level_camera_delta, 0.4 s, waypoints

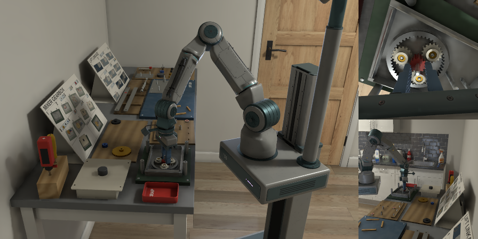R -48 788 1256, 0 100 0, -45 0 89, 23. Base. Camera 842, 0 44 90, 100 -1 0

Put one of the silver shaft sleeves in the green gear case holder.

R500500500500500500515
